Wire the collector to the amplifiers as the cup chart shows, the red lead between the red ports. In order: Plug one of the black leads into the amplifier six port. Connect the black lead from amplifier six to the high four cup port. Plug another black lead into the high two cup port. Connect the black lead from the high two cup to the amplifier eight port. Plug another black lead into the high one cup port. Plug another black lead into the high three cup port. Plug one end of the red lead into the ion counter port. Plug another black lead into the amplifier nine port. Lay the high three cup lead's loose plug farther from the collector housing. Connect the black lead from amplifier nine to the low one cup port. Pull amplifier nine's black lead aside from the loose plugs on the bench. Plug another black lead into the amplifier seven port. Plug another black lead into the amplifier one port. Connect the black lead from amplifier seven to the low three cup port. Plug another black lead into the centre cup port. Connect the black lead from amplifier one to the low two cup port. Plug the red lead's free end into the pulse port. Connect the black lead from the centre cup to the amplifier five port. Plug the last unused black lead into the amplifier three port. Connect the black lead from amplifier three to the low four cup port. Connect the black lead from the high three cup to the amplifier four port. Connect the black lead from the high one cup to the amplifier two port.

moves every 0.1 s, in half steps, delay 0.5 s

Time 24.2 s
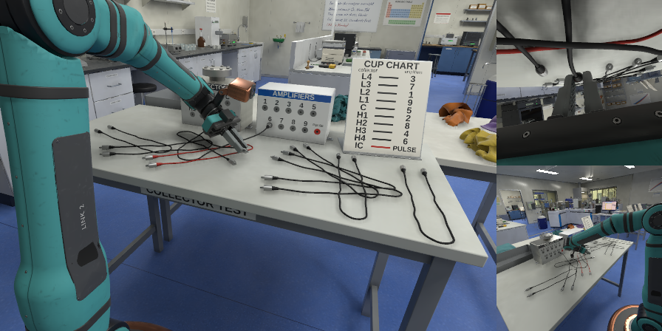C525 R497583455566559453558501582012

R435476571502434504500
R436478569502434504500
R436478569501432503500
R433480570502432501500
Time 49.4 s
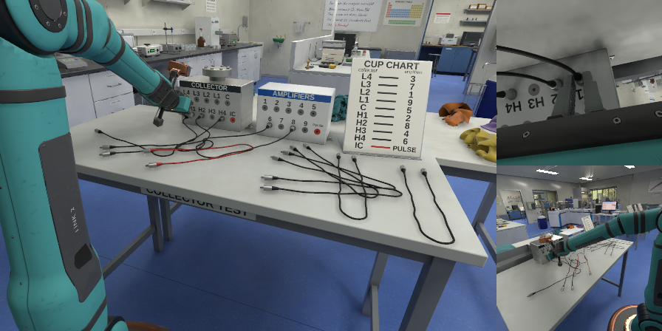C525 R446580524528559576406500535012

R506496513
hold
R503498499
R500498496500500500500
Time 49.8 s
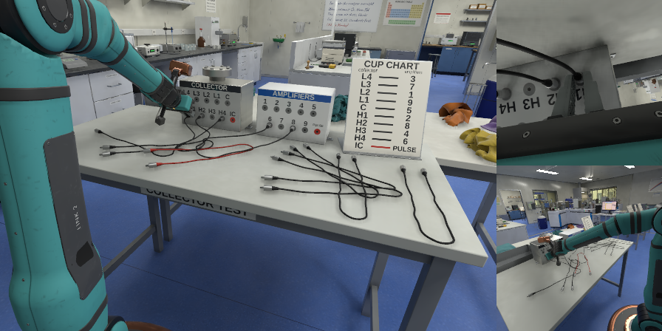C525 R447580527529559575406500535012

hold
hold
hold
hold
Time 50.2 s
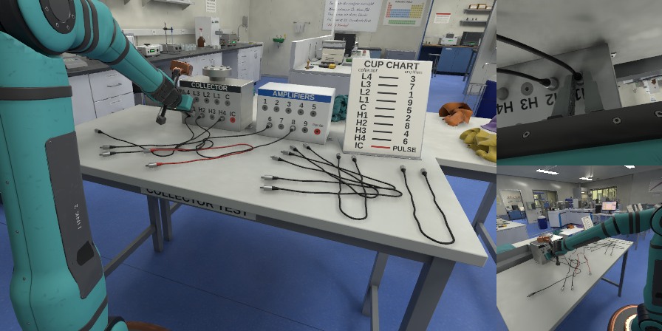C525 R447580528529559575406501535012

R500498496500500500510
hold
hold
hold
R498490492499496502500
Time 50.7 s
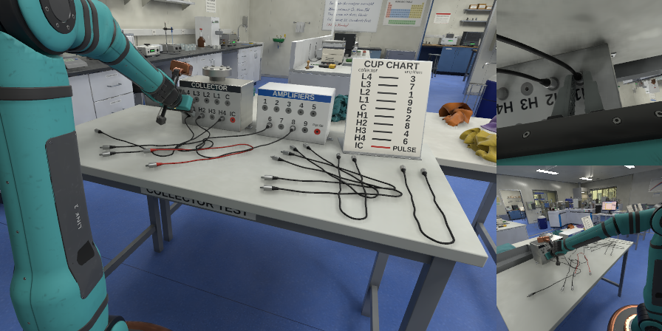C525 R447580528529559576406501535012

R491474481497490501500
R485464470496482500500
R480464463495474501500
R478470462492470502500
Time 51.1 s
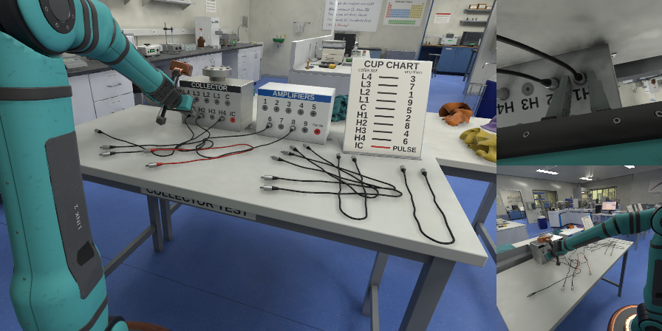C525 R447580528529559576406501535022

R477472464492468502504
R474474461492464502500
R469478458493460500500
R466480455493458500500
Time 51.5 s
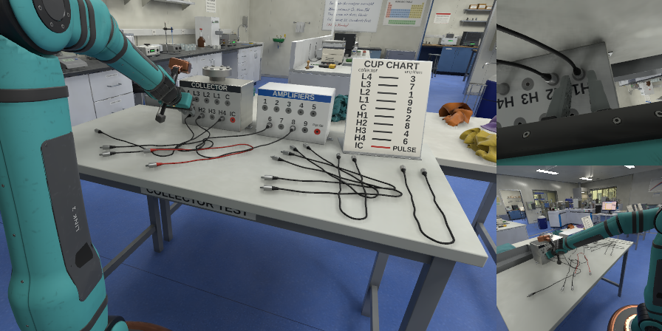C525 R446577526525560576405501530022

R458484450491452499500
R451488441488444500500
R446492434488436500500
R444492430491432499500
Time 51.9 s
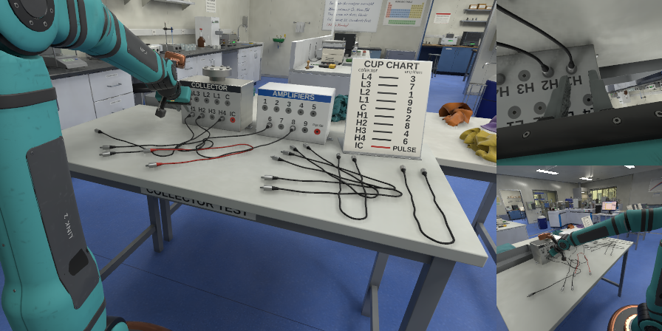C525 R442572519510564576401501512026

R444492430494432499500
R446494431496430500500
R447494429496430500500
R449494428499430502500
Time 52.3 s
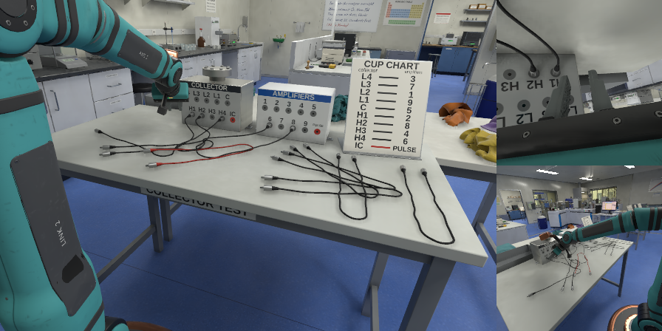C525 R435570511490568572401502484026

R449494428501430503500
R449494426501430505500
R449494426500432507500
R448496423501432510500
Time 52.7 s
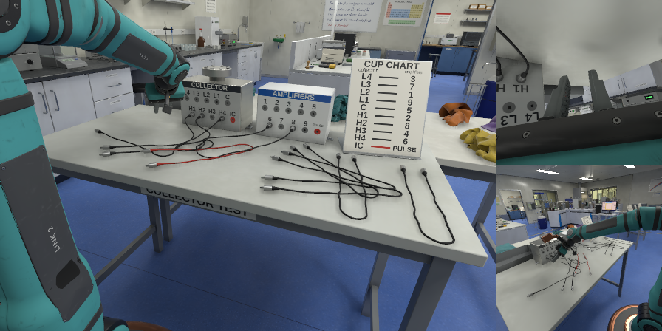C525 R425569499464571560415501447026

R448502423500432512500
R448512423501432514500
R451528429498434515500
R456546441498438515500
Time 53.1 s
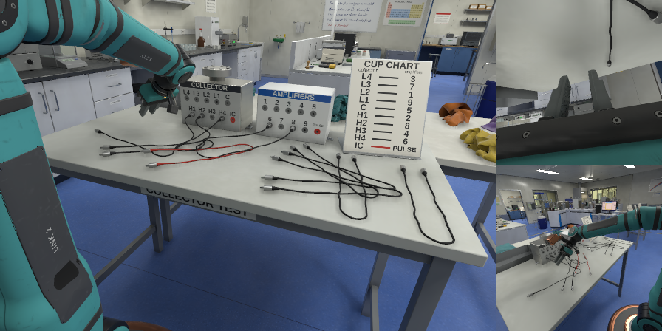C525 R416568487442571541444502417026

R464554458497448512500
R474554473497462510500
R484540484497476505500
R492522490
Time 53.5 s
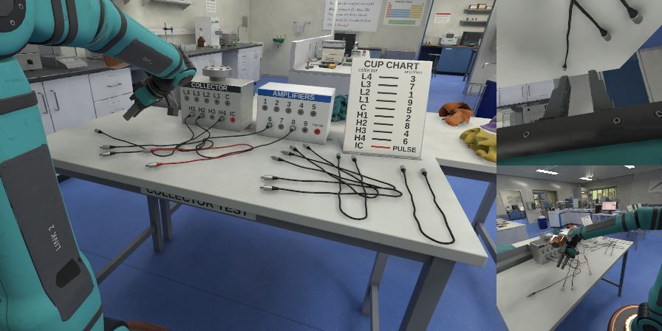C525 R407568475427566515481501402026

hold
hold
hold
hold
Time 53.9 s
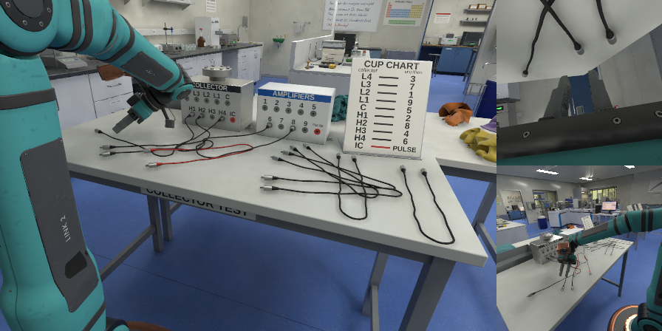C525 R400578466420559489514501401026

hold
R483510497497496501500
R467522497497494501500
R461534496
R466538494
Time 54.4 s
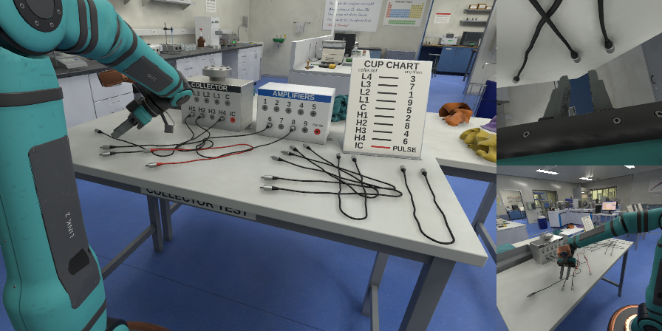C525 R399580466420559486517500402026

R476536493
R487530495
R495520497
hold
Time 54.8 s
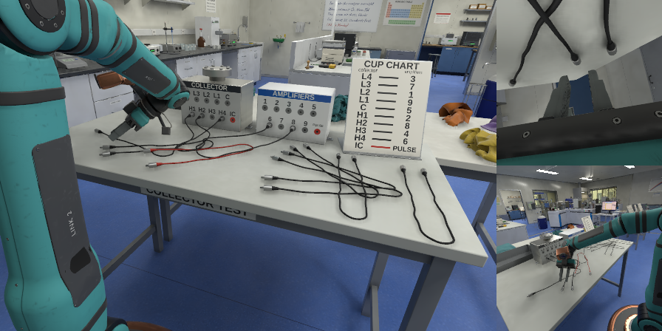C525 R396582466421559484520499402026

hold
hold
R501498498500500500473
hold
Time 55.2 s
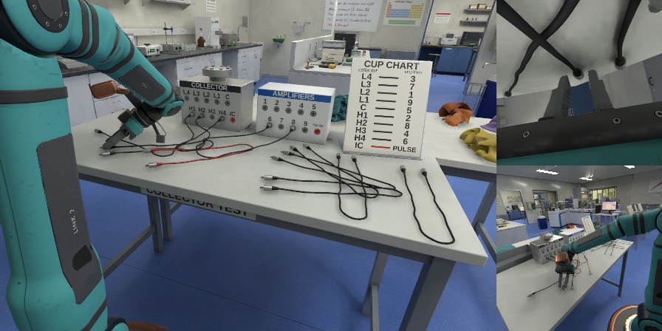C525 R392589465421559483520499402026

hold
hold
hold
hold
R502480501500504500500
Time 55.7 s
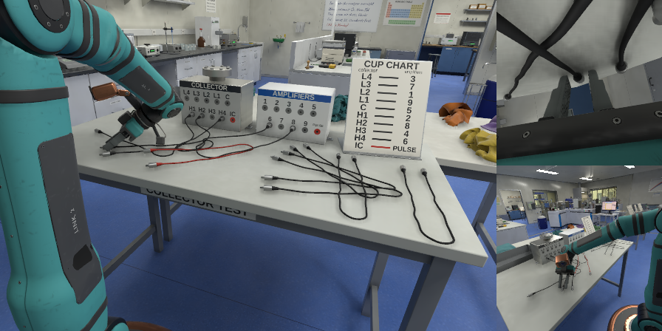C525 R392589465421559483520499402021

R509462505501510498500
R525442517502528497500
R545436531502544497500
R566444546501560494500
R579454556501566494500
R586468560501570494500
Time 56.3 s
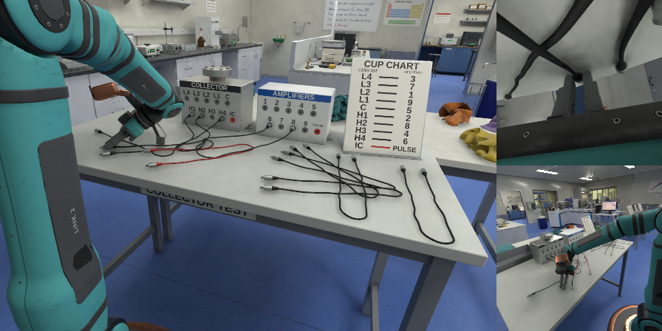C525 R392588465420558484519499402012

R587476558501572494500
R587482558500572496500
R586484555500572496500
R587486553500572496500
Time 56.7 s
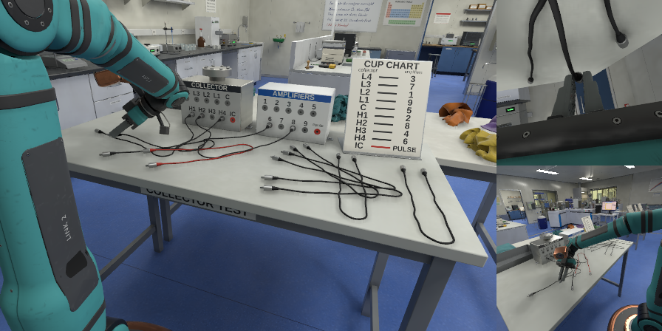C525 R398579470420560501498499400012

R586486551499574497500
R586484551501574498500
R589486550503574499500
R589486550504572498500
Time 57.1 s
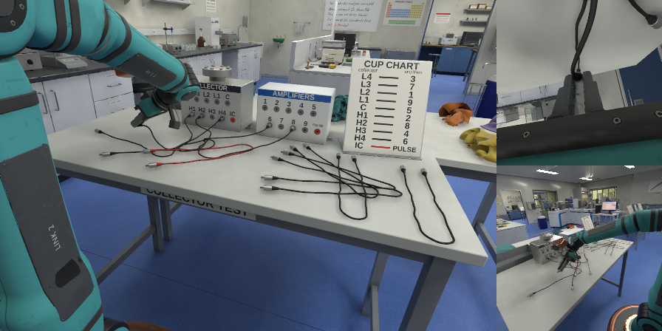C525 R413575480429563533457499410012

R590486548504572498500
R593488548505572499500
R594492546505572499500
R587502542505566499500
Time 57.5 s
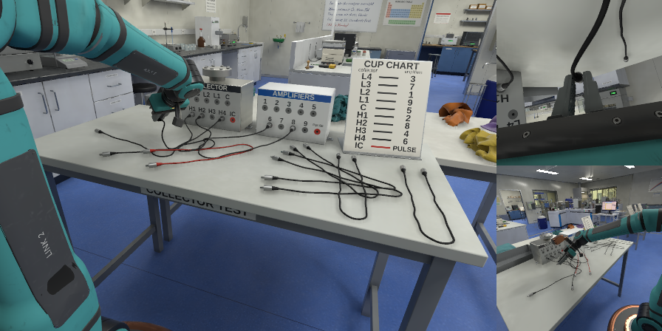C525 R428572490450564558423498436012

R575510537505556499500
R559516534505548499500
R542520532504538498500
R527522530504532498500
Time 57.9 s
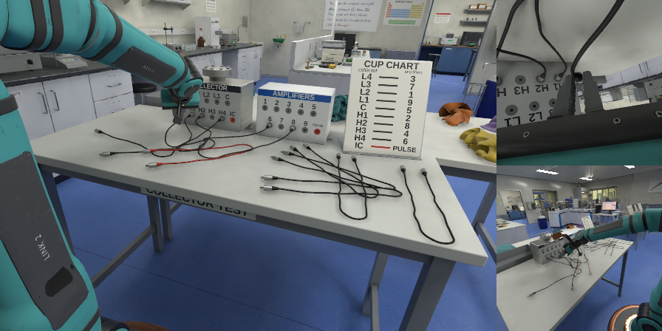C525 R444571498479563574404499473012

R520524528504526498500
R518524529504524498500
R518524532503524499500
R518522536503522499500
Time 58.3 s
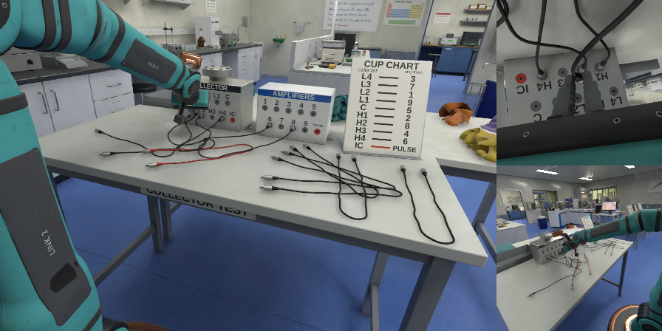C525 R458572505506562579400499509012

R513516529
R507506516503508499500
hold
hold
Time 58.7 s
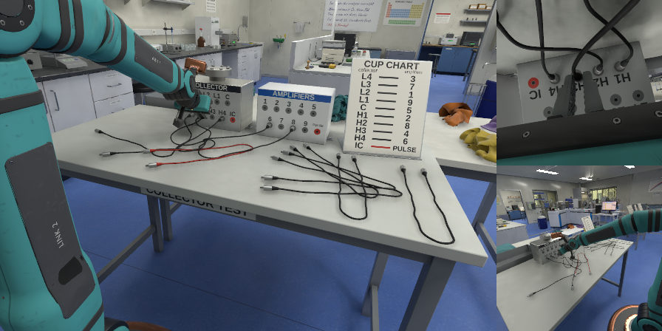C525 R462576511521560577403500526012

hold
R504498505
R509498512498502499500
R510496518
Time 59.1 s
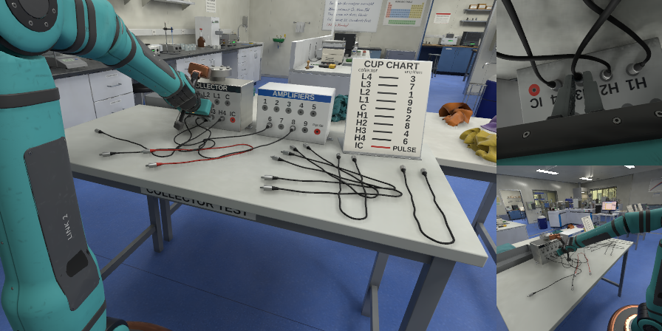C525 R464580516528559576406500535012

R511496520
R509496519
R508496518503500499500
R507496516
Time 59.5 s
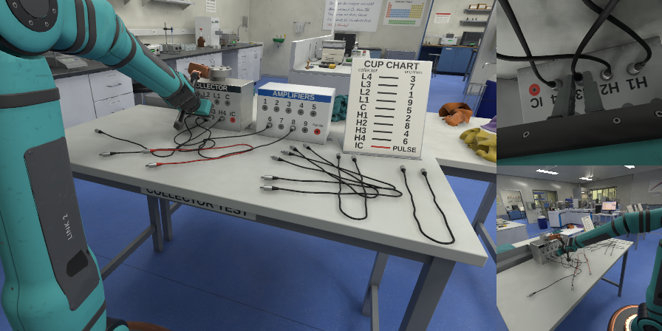C525 R465580516529559576407500536012

R507496516
hold
hold
R502496501500500500500
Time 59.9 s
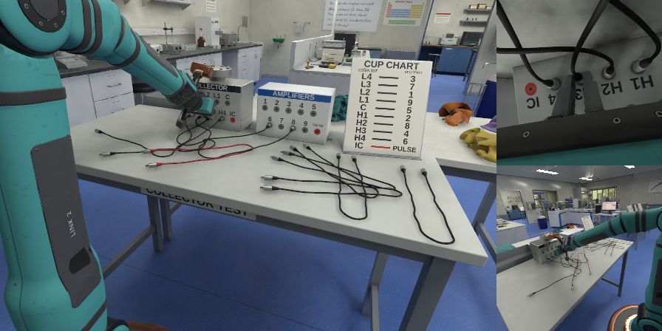C525 R466580519529560575407500536012

R502498497
R500498496
hold
hold
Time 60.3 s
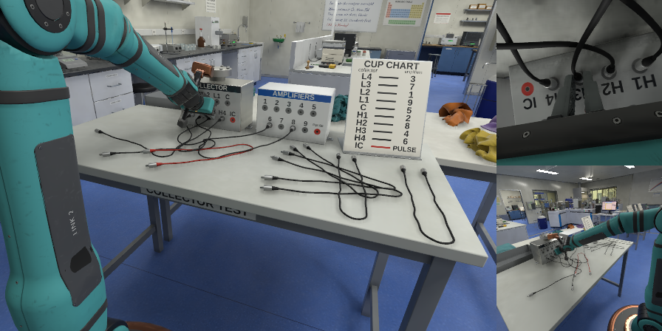C525 R467580521530559575407500537012

R502498497500500500510
hold
hold
hold
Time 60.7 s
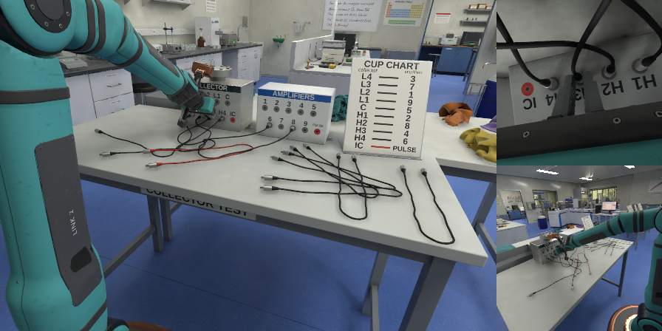C525 R467580521529559575407500536012

R495490492497496501500
R490476482497490501500
R486468473496482502500
R483468469496476502500
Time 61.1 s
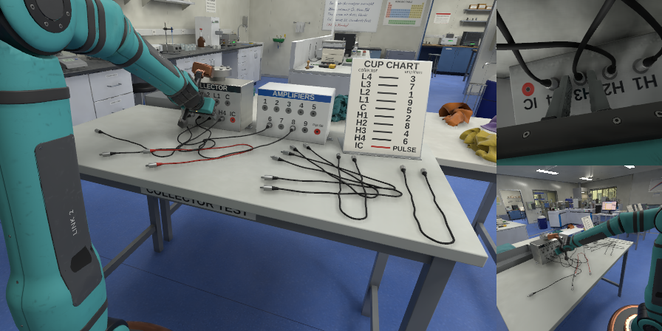C525 R467580521529559575407500536022

R484474472495474501500
R485474475495472501500
R485476475495472501504
R480476467495464501500
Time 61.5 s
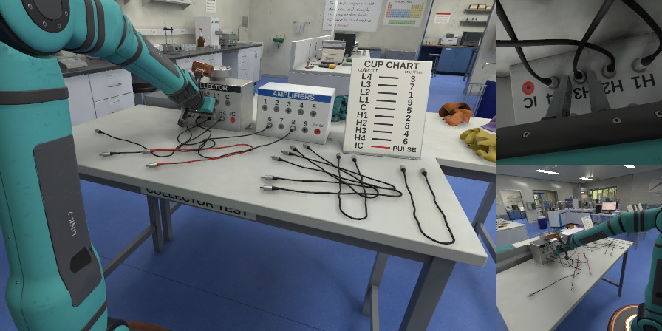C525 R466578519527560575406500533022

R473476459493456500500
R468478451493448500500
R462484445491442499500
R461490440491436499500
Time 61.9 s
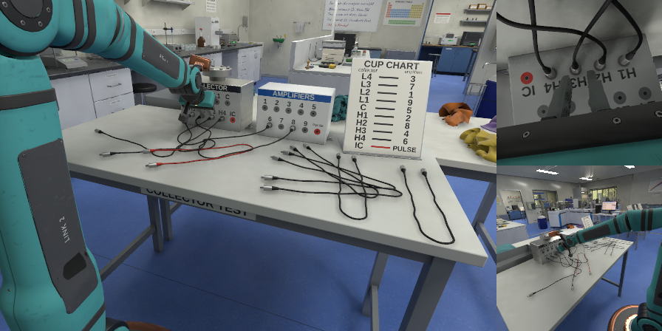C525 R464574515516563576402500520022

R460492435494432499500
R460496435496430500500
R462498434496430500500
R462500434497430501500
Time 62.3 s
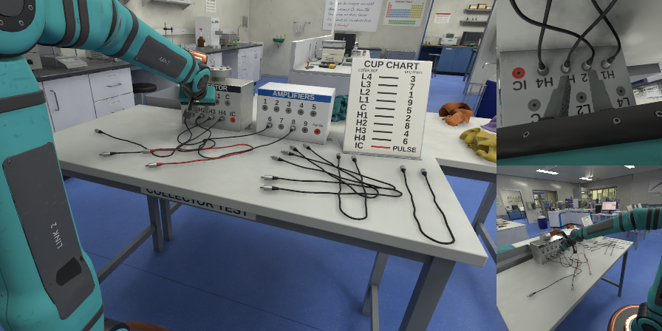C525 R459570508495566575400500492026

R463500432497430501500
R464500430498430503500
R464500430500430504500
R465500429501430505500
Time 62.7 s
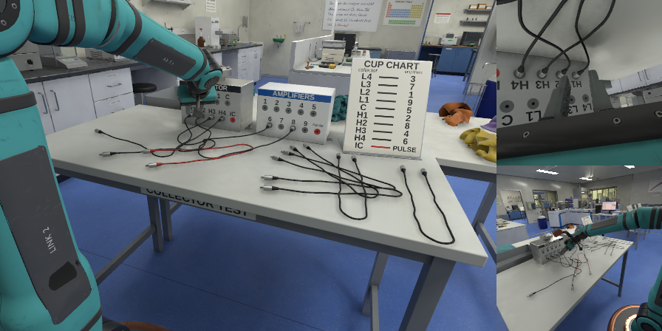C525 R453569498471569566409501459026

R465500426502430508500
R464504423501430510500
R464510423498430511500
R465518426498430511500
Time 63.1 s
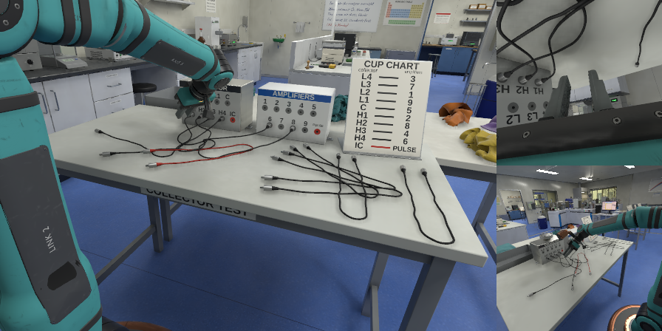C525 R446569487447569549433501426026

R466530436497434512500
R470542448496444511500
R476546465495458509500
R483540478495472504500
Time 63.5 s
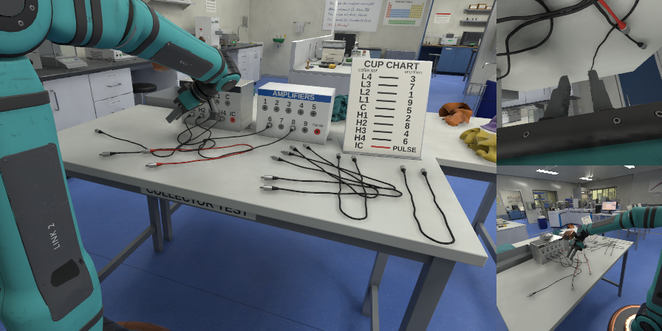C525 R440569475429566524469501405026

R491524488
R497510494
R499500497500498500500
hold
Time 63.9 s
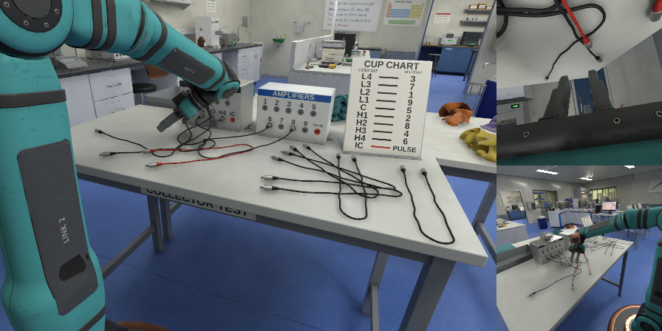C525 R434574464421561495507501400026

hold
R483510493
R467522485500498500500
R458532485
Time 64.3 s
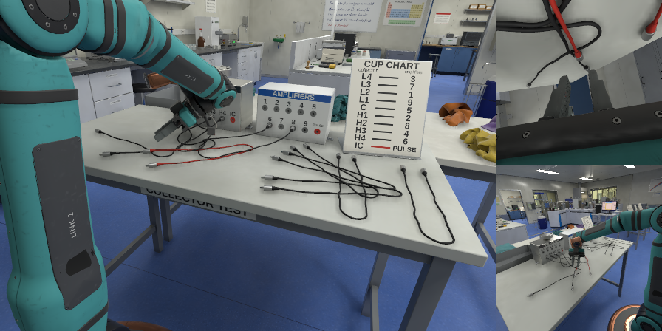C525 R432579461421559484519500402026

R463536488
R476534493
R487530495
R495518497
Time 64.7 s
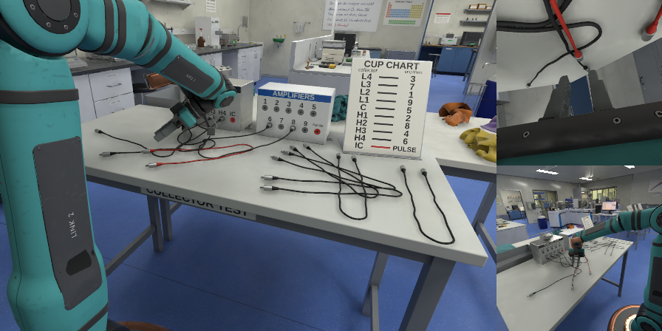C525 R431580461421559484519500402026

R498510499
hold
hold
hold
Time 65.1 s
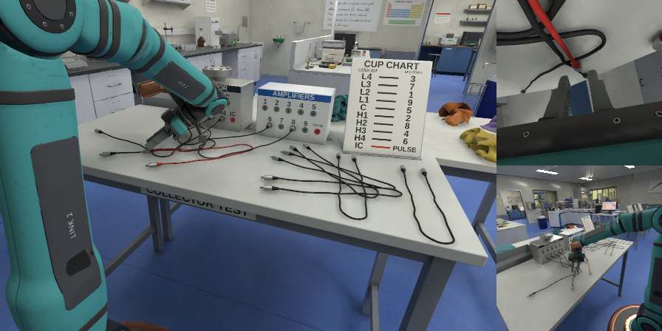C525 R425586459421559483520500402026

R499498497500500500473
hold
hold
hold
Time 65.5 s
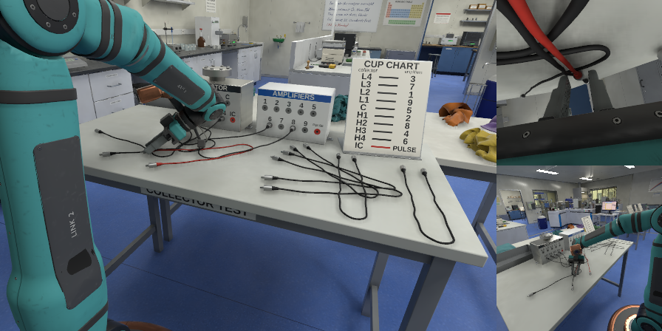C525 R424589459421559483520500402026

hold
hold
hold
hold
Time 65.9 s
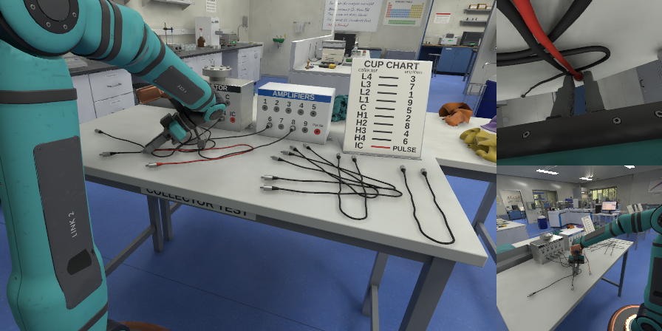C525 R424589459421559483520500402013

hold
hold
hold
hold
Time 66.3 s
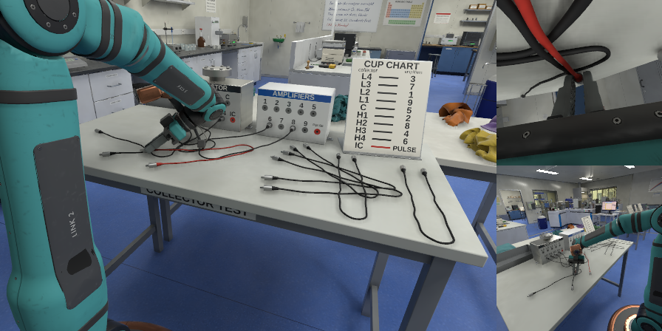C525 R424589459421559483520500402013

R500478500500508500500
R504456505501516498500
R518434517500534496500
R532426528501550494500
R550434541501562494500
R560448547501566494500
R569466552501568494500
R571478553499568495500
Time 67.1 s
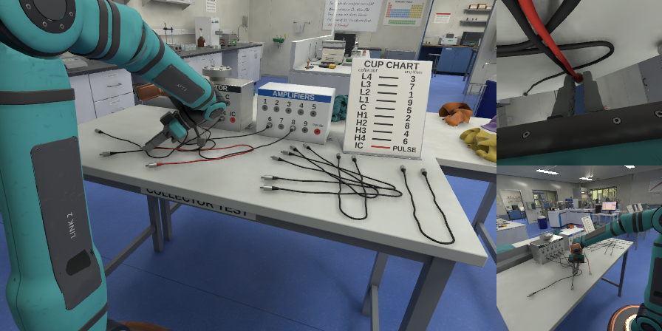C525 R425586460420559486517499401013

R573484554500570496500
R571488553500570496500
R572488551500570496500
R573490550500570496500
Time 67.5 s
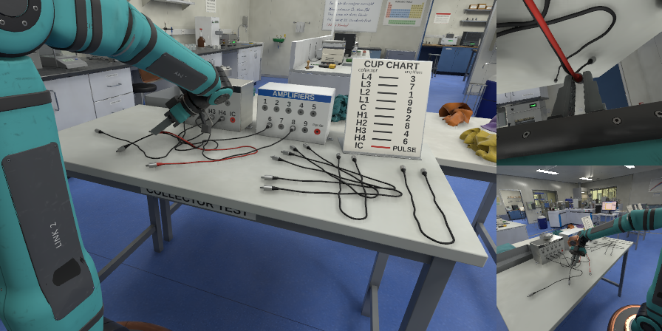C525 R432575466422562512484499401013

R573492550501570498500
R573492550503570499500
R575494551503570499500
R576494549504570498500
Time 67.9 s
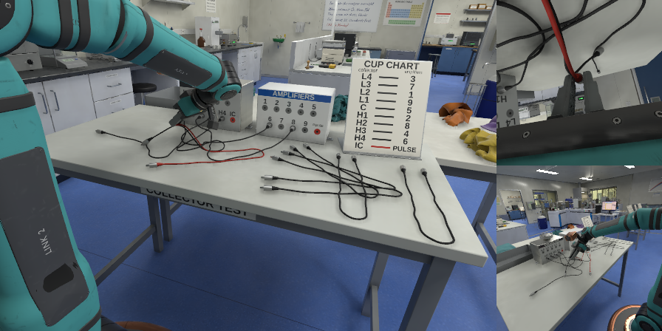C525 R444572475434564541446499416012

R577496550504570498500
R577502550505570499500
R575514554505568499500
R569524552506566497500
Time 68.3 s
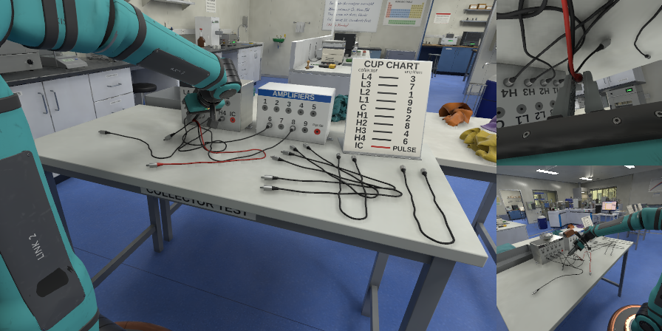C525 R457571484456564563417499444012

R553530548506556497500
R537528540506546497500
R526528534504538498500
R520528533504532498500
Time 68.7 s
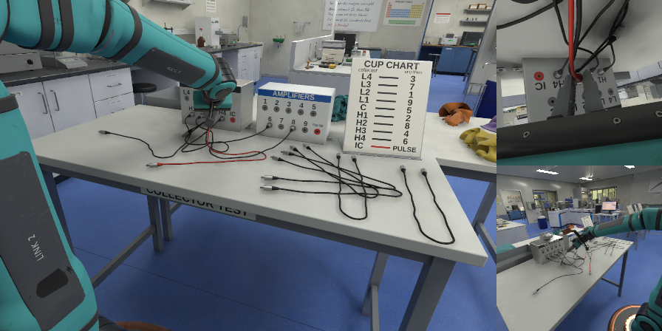C525 R472571494489563577401499487012

R516524535504524498500
R512518528504516498500
R506510517
hold
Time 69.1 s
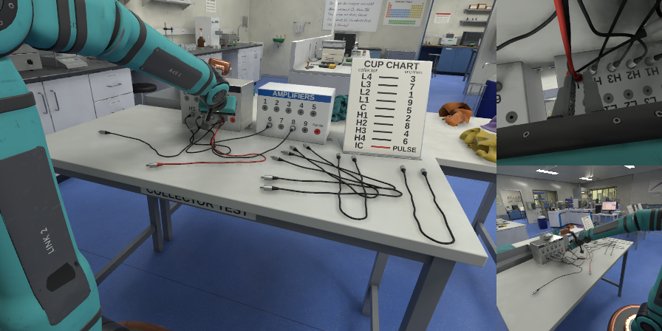C525 R481575501513561578401499517012

hold
hold
R501498498
R504496505
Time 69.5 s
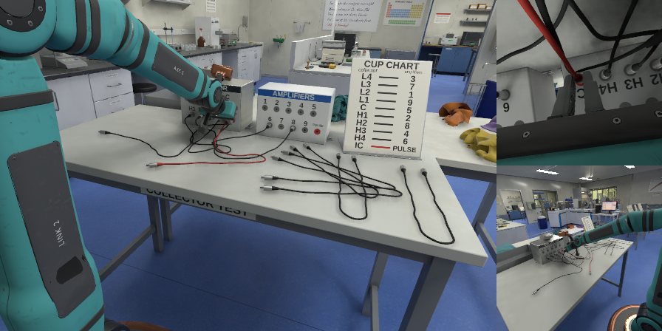C525 R484580507526560576405500532012

R508496514502502501500
R509496519
R510496522
R508494521
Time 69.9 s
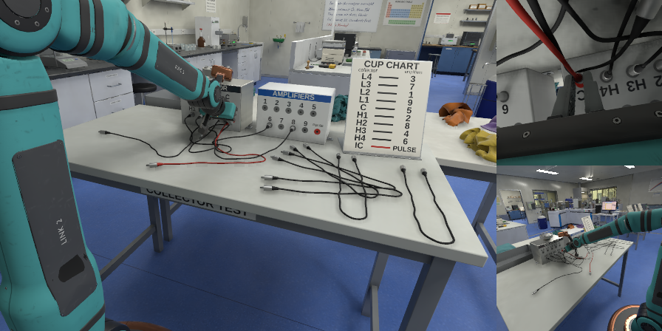C525 R484580508527559576406500534012

R506496517503500499500
R507496516
R507496516
hold
